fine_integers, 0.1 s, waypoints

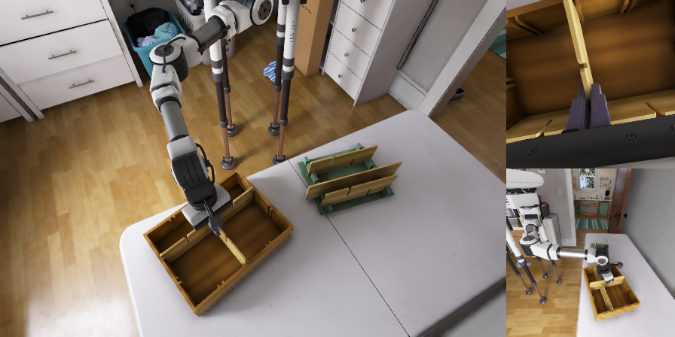R 908 -115 827, 22 17 -96, 63 -78 0, 4. Base. Camera 1195 -25 1545, -55 1 -83, 3 100 -1
90804,-11493,82749,-28500,-10039,-4101,410,0,0,0

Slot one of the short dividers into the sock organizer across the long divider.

90787,-11513,79965,-28601,-9821,-4151,42,2,-50,-1
